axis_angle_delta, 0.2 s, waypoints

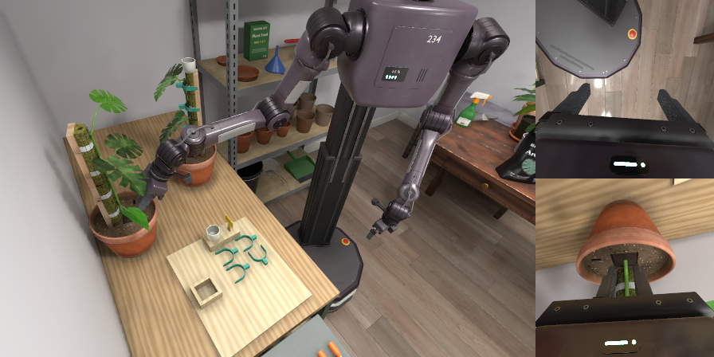R 223 -763 956, 17 -55 -82, 96 29 0, 26. L 141 168 666, -27 9 -96, -44 88 20, 110. Base. Camera 870 -473 1665, -72 12 -68, 9 99 8

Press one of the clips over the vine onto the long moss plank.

right position: -0.7 3.5 0.0; rotation: -0.98 -0.20 0.00 6.0
left position: 0.0 0.0 0.0
base: 0.0 0.0 0.0
